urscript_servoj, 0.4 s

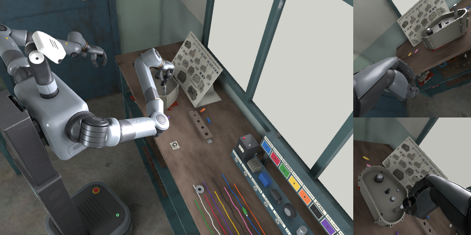R joints 60 23 -50 89 28 -88 62, 661 10 230, 0 0 -100, 100 -2 0, 25, tips 17 25 124, 25 67 125, 6 67 124, -14 43 56. L joints -31 103 10 123 70 -30 33, 499 400 173, 1 -1 -100, -98 17 -1, 22, tips 17 -27 124, 25 -66 124, 6 -66 125, -13 -40 66. Torso joints 687. Base. Camera -209 -885 1303, 49 45 -75, 71 -70 5
servoj([1.0394, 0.4007, -0.8718, 1.5479, 0.4936, -1.5418, 1.0819]) # right
rq_move(187) # right
set_thumb([0.017, 0.025, 0.124]) # right
set_index([0.025, 0.067, 0.125]) # right
set_middle([0.006, 0.067, 0.124]) # right
set_ring([-0.014, 0.043, 0.056]) # right
servoj([-0.5497, 1.7998, 0.1676, 2.1401, 1.2182, -0.5295, 0.5693]) # left
rq_move(196) # left
set_thumb([0.017, -0.027, 0.124]) # left
set_index([0.025, -0.066, 0.124]) # left
set_middle([0.006, -0.066, 0.125]) # left
set_ring([-0.013, -0.040, 0.066]) # left
set_torso([0.687])
set_base([0.000, 0.000, 0.0000])

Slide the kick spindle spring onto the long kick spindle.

servoj([1.0068, 0.3918, -0.8965, 1.5249, 0.4629, -1.4955, 1.0909]) # right
rq_move(227) # right
set_thumb([0.018, 0.039, 0.121]) # right
set_index([0.024, 0.059, 0.123]) # right
set_middle([0.006, 0.061, 0.122]) # right
set_ring([-0.013, 0.043, 0.056]) # right
servoj([-0.5515, 1.7963, 0.1710, 2.1410, 1.2171, -0.5323, 0.5679]) # left
rq_move(194) # left
set_thumb([0.017, -0.027, 0.123]) # left
set_index([0.026, -0.067, 0.124]) # left
set_middle([0.006, -0.066, 0.124]) # left
set_base([0.000, 0.000, -0.0001])
